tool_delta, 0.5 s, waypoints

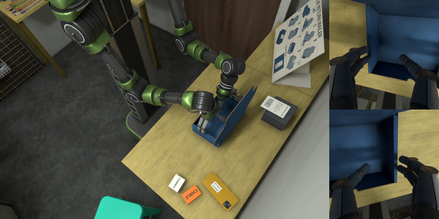R 63 1007 485, -10 98 -19, -63 -21 -75, 60, tips 0 -39 146, 12 40 147, -12 36 149. L 169 1007 607, 16 98 11, -64 19 -75, 65, tips 0 43 146, 12 -42 148, -12 -37 148. Base. Camera 1913, -12 86 50, 99 14 0

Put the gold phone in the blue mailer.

R536584466472548447561t500470500i500529500m500533498 L506423400473566501505t500502500i500499499m500494498 B500500500
